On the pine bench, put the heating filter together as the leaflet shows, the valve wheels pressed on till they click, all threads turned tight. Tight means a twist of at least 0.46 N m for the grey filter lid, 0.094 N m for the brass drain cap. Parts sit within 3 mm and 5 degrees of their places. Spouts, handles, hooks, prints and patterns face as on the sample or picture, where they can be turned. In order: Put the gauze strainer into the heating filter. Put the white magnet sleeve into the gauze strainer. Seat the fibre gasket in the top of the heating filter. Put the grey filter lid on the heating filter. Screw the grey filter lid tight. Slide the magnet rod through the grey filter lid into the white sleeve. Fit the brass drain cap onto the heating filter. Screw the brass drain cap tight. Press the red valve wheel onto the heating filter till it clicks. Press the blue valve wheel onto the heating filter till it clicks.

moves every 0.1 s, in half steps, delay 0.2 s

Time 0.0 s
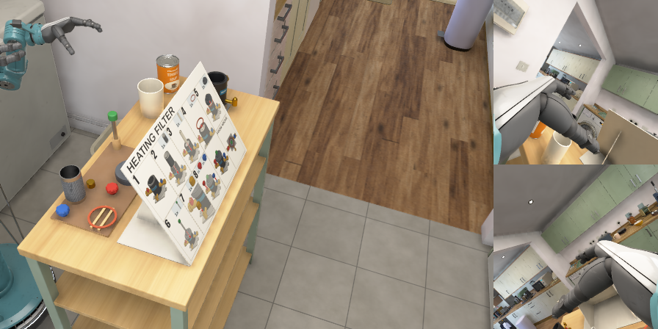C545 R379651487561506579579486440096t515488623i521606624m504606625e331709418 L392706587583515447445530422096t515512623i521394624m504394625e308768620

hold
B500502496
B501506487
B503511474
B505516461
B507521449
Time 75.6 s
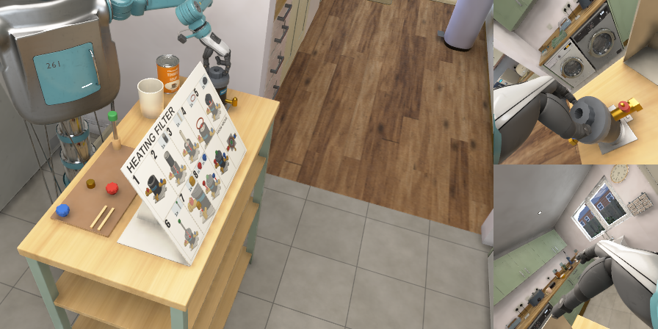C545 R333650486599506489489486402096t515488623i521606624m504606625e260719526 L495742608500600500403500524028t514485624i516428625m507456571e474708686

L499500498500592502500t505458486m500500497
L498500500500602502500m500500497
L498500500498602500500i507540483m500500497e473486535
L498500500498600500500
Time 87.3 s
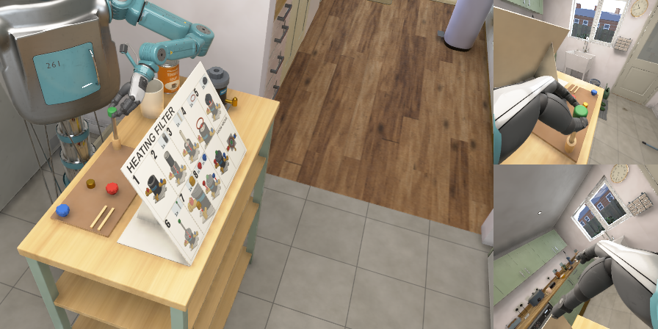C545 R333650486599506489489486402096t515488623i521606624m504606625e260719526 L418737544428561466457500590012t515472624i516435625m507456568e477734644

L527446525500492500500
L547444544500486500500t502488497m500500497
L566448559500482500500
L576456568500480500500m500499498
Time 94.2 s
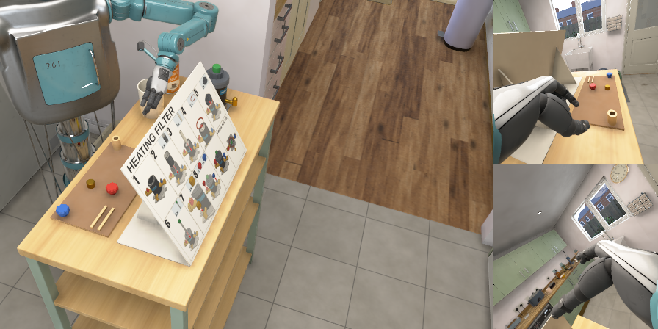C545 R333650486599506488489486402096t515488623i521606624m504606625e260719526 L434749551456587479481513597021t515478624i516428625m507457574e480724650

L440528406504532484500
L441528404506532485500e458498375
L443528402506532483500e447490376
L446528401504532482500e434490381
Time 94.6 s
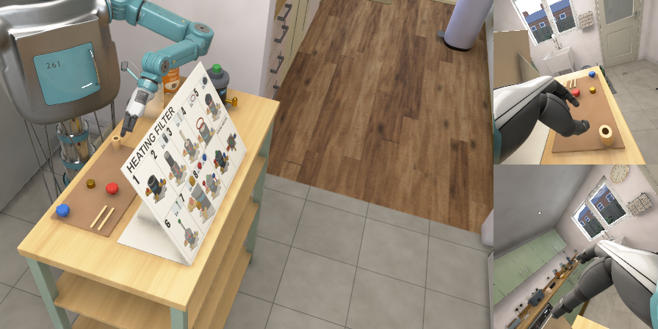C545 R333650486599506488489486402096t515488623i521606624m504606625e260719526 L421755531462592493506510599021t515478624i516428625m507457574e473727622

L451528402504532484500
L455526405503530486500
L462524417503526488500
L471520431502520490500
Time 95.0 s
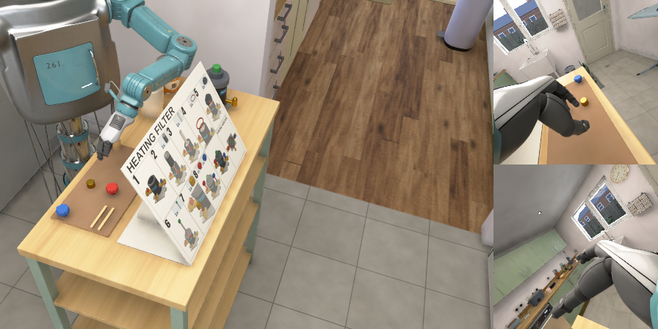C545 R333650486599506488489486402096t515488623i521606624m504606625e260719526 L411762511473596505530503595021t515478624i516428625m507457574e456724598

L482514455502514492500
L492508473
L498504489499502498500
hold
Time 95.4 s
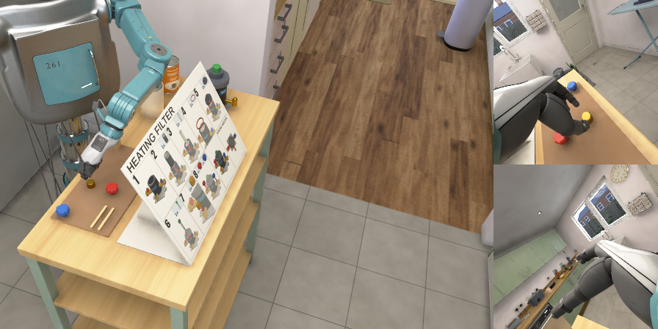C545 R333650486599506488489486402096t515488623i521606624m504606625e260719526 L406765500479597510541500591021t515478624i516428625m507457574e441722587

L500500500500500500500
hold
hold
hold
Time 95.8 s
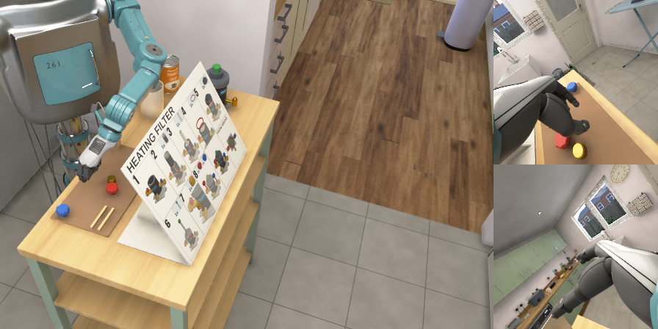C545 R333650486599506489489486402096t515488623i521606624m504606625e260719526 L406765500480597510542500591021t515478624i516428625m507457574e441722587

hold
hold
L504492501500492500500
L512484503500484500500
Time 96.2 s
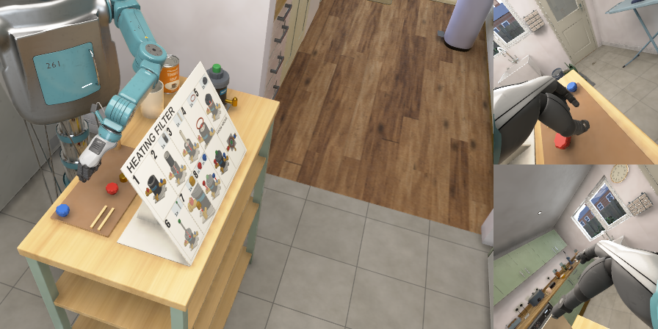C545 R333650486599506489489486402096t515488623i521606624m504606625e260719526 L406765500480597510542500591021t515478624i516428625m507457574e441722587

L524480510500474500500
L535482517500466500500
L545490519500462500500
L551498520500462500500e549492536
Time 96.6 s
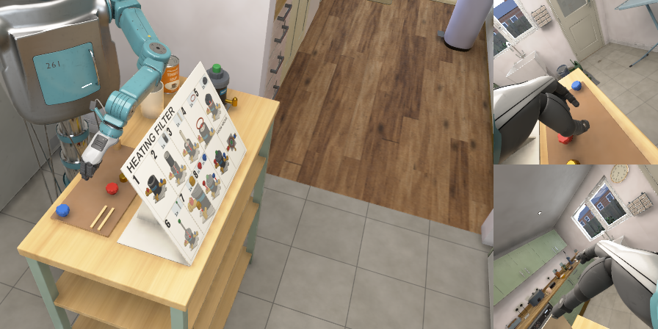C545 R333650486599506489490486402096t515488623i521606624m504606625e260719526 L411762502478597506525500597021t515478624i516428625m507457574e448721591

L551506520500460500500e545494537
L551510520500460500500e537498534
L549512520500462500500
L545514519500464500500
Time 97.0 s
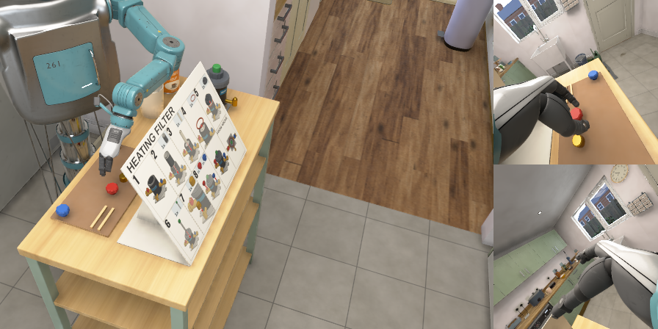C545 R333650486599506489490486402096t515488623i521606624m504606625e260719526 L420762505478598500499500600021t515478624i516428625m507457574e458720598

L534514514500470500500
L522510509500480500500
L511506505
L504502501500498500500
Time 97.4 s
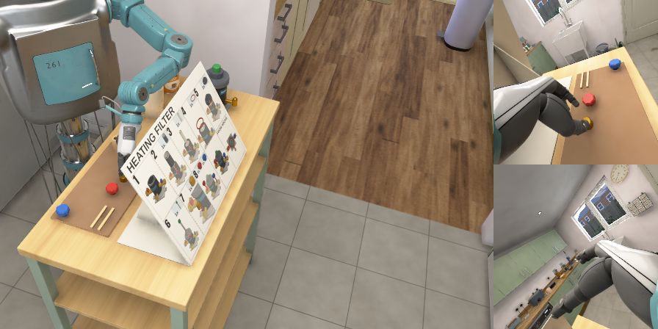C545 R333650486599506489490486402096t515488623i521606624m504606625e260719526 L429765508478597494476500597021t515478624i516428625m507457574e462721603

hold
hold
L498514500502500500500
L496528499
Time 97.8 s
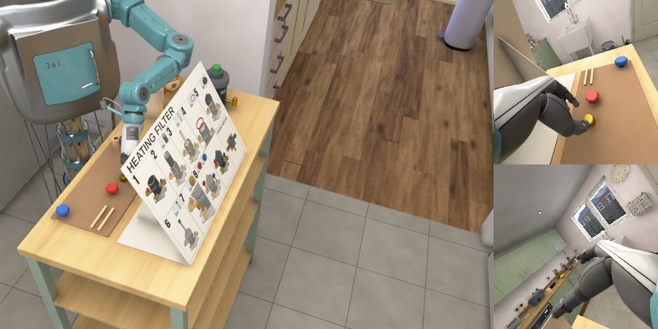C545 R333650486599506489489486402096t515488623i521606624m504606625e260719526 L430765509478597494473500596021t515478624i516428625m507457574e462721603

L494538501
L494540501
L496530499
L498518500t500498500i500502500
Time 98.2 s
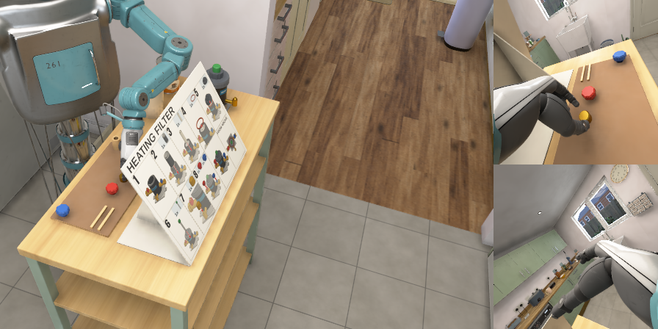C545 R333650486599506489489486402096t515488623i521606624m504606625e260719526 L429772509478597495474500596021t515478624i516428625m507457574e461725603

L499510498t500496500i500505500
hold
Lt500496500i500505500
Lt500497500i500505500
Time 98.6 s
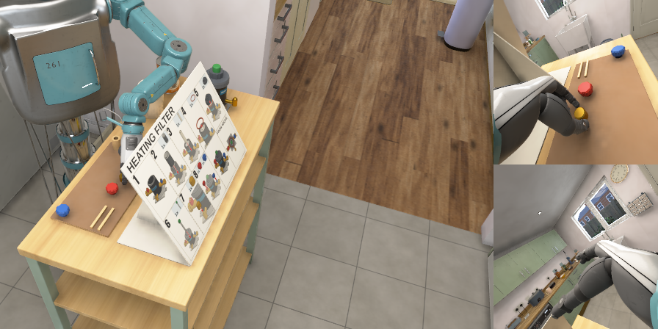C545 R333650486599506489489486402096t515488623i521606624m504606625e260719526 L428775508478597495473500596015t516475624i516433625m507457574e460727603

Lt500497500i500505500
Lt500497500i500505500
Li500504499
Lt500491498i501509497m500500498
Lt501485496i502515495m500500497
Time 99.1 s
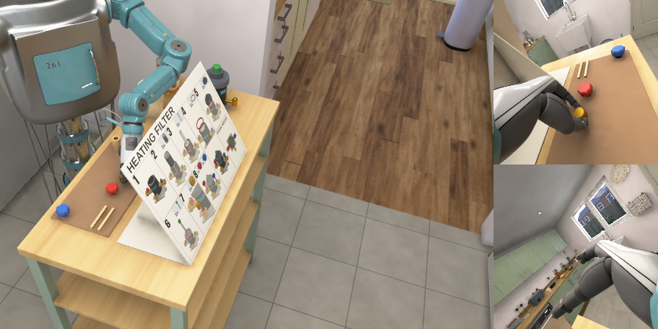C545 R333650486599506489489486402096t515488623i521606624m504606625e260719526 L428775508478597494473500596012t516473624i515436626m507457574e460727603

Lt501483495i502515495m500500497
Lt501482495i502516495m500500497
L501492504m500500497
L502480511m500500497
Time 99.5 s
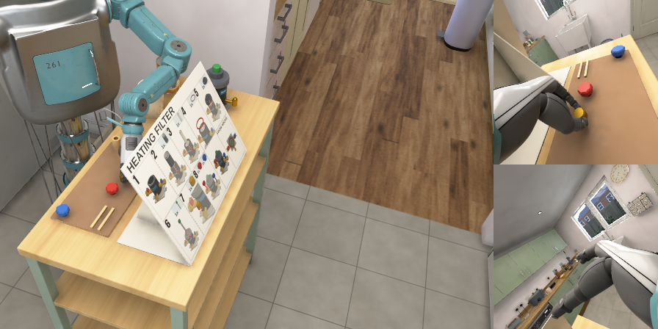C545 R333650486599506489489486402096t515488623i521606624m504606625e260719526 L428775508478597494473500596010t515472624i515438625m507457571e460727603

L503464530500498500500i503517494m500500497e524478520
L506452551
L513450575500498500500m500500497
L519450593500496500500
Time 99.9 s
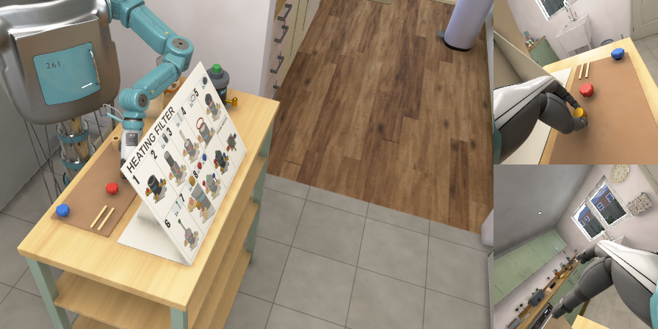C545 R333650486599506489489486402096t515488623i521606624m504606625e260719526 L429768514479597494473500596010t515472624i515438625m507456567e465723607

L525452601t502483495m500500497
L532452600502498500500
L536452597502498500500e540470592
L539454596502496500500m500499499e533468594
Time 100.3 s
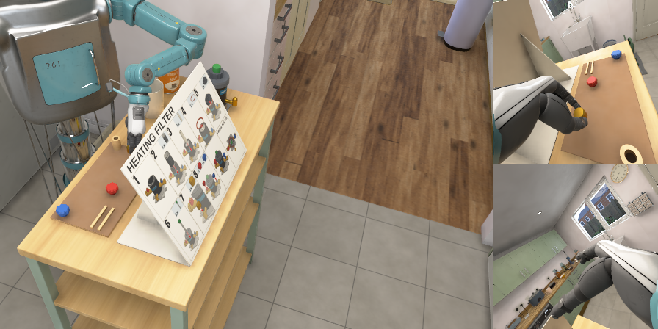C545 R333650486599506489490486402096t515488623i521606624m504606625e260719526 L434759532479597493471501596010t515472624i516438625m507456564e475719624

L543454595e526470599
L550454594502498500500
R500500500 L555452589502496500500
L558452586
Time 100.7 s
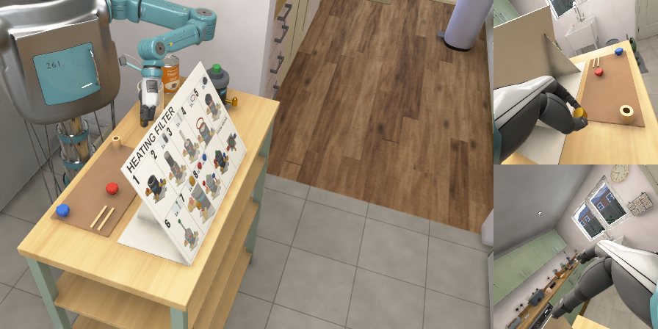C545 R333651486599506489490486402096t515488623i521606624m504606625e260719526 L444748555479597492468501595010t515472624i516438625m507455563e481713645

L562452583502498500500
L567452580502498500500
L572452577500496500500
L575456573
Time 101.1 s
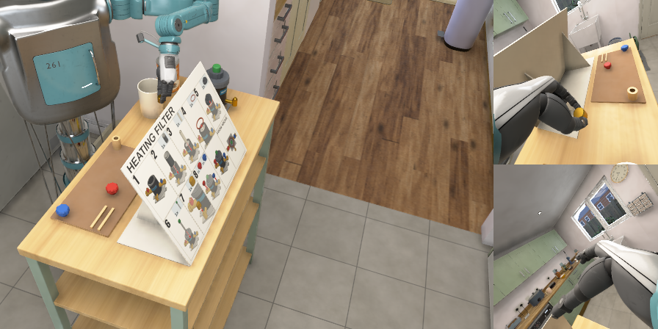C545 R333650486599506489490486402096t515488623i521606624m504606625e260719526 L457738572479598492466500594010t515472624i516438625m507455563e480708667

L578460570502496500500
L583462567502496500500
L590470563
L593478557500498500500
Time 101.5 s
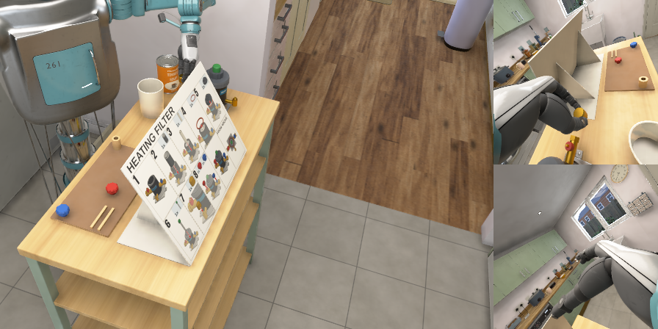C545 R333650486599506489490486402096t515488623i521606624m504606625e260719526 L472730586479597492463500593010t515472624i516438625m507455563e476706683

L597492550500496500500
L601508543500496500500
L597532533502496500500
L587552525502496499500
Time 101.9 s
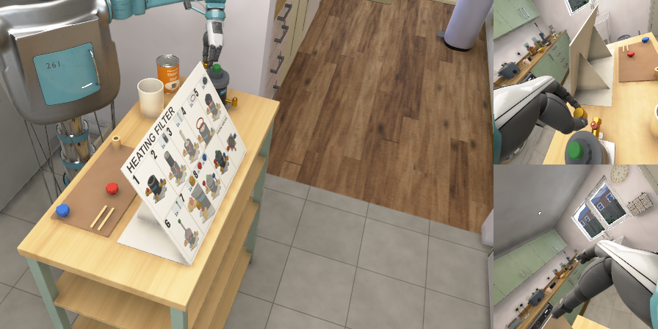C545 R333650486599506489490486402096t515488623i521606624m504606625e260719526 L495727598479597491461500592010t515472624i516438625m507455563e473706688

L570574515500496498500
L552590508
L532590505500496498500
L518582504
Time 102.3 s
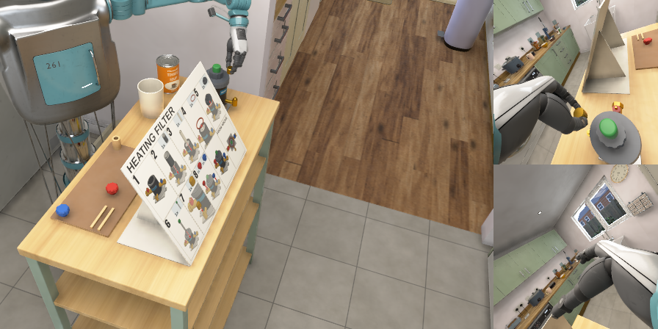C545 R333651486599506489489486402096t515488623i521606624m504606625e260719526 L510741602479597491459500591010t515472624i516438625m507455563e473707688

L506566501
L500550502500498500500
L498532501
L498520501
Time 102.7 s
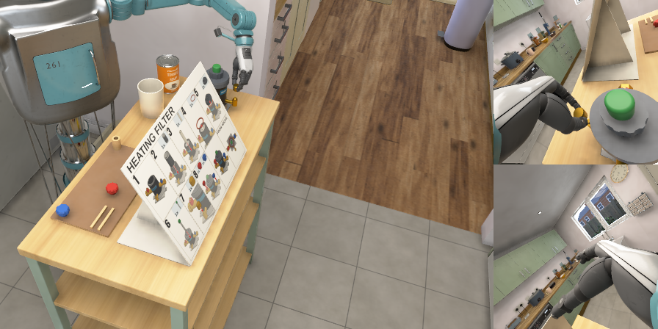C545 R333650486599506489489486402096t515488623i521606624m504606625e260719526 L512755602479597491458499591010t515472624i516438625m507455563e473709688

L498508500
L500502500
hold
hold
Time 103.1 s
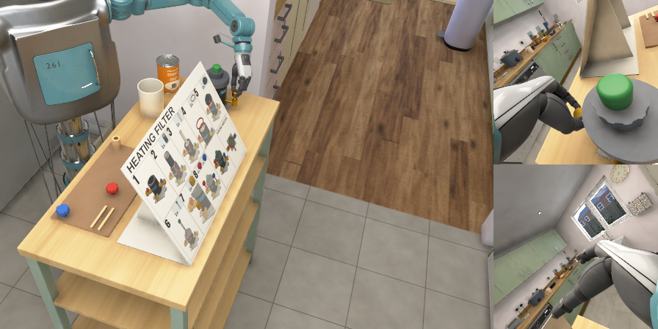C545 R333650486599506489489486402096t515488623i521606624m504606625e260719526 L512759603479597491457499590010t515472624i516438625m507455563e473709688

L500502498
L500506498
L499510498500500498500
L499512498
L498512500
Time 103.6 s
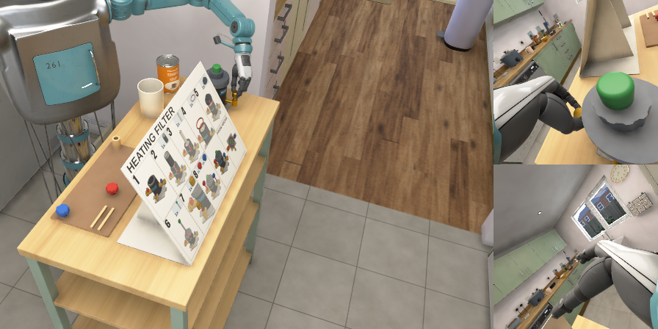C545 R333651486599506489489486402096t515488623i521606624m504606625e260719526 L512760602480598491457500590010t515472624i516438625m507455563e473709688

L500508500500506500500
L500504500502538500500
L500502498500572500500e527512447
L501500496500596500500
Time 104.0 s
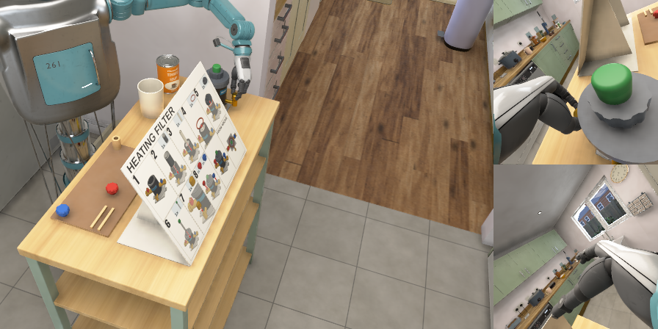C545 R333650486599506489489486402096t515488623i521606624m504606625e260719526 L512762602479598494467499594010t515471624i516438625m507455563e474710686

L499500496500608500500
L497502497500612500500
L499502498500614500500
L499500498500586500500
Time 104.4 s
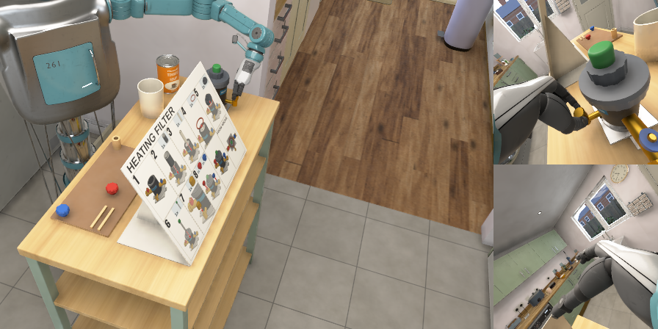C545 R333650486599506489489486402096t515488623i521606624m504606625e260719526 L512762602480598509540500592010t516472624i516438625m507455563e481714664

L498500500502540500500
hold
hold
L500500500t501484495i502515495
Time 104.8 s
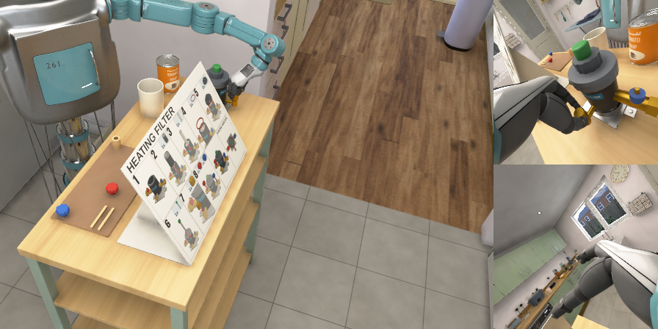C545 R333650486599506489489486402096t515488623i521606624m504606625e260719526 L512762602485598515572500570010t516472624i516438625m507455563e481714648

L500498498t501492498i501507498
L500498498502494500500t501500500i501500500
L502498499500454500500t500501500i500499500e504498563
L504500501500412500500t500501500i500498500
